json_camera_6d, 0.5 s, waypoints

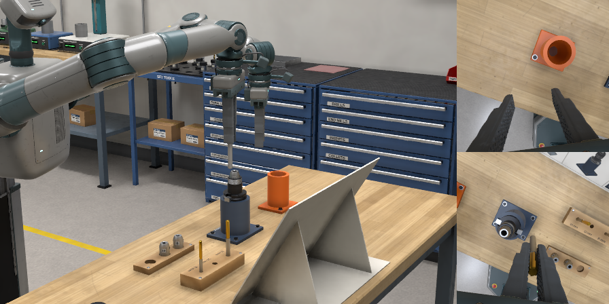R 4 -36 1926, 1 96 28, -28 27 -92, 11. L 94 -35 2273, 1 96 28, -10 28 -96, 58. Camera 792, -1 -96 -28
{"right": {"position": [0.004, -0.036, 1.926], "rotation": [0.961, 0.070, -0.269, -0.278, 0.269, -0.922], "gripper": 0.011}, "left": {"position": [0.094, -0.035, 2.273], "rotation": [0.995, 0.019, -0.099, -0.101, 0.277, -0.956], "gripper": 0.058}}

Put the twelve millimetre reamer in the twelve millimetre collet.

{"right": {"position": [0.016, -0.040, 1.992], "rotation": [0.961, 0.067, -0.269, -0.277, 0.273, -0.921], "gripper": 0.000}, "left": {"position": [0.094, -0.035, 2.273], "rotation": [0.995, 0.018, -0.099, -0.101, 0.277, -0.955], "gripper": 0.058}}
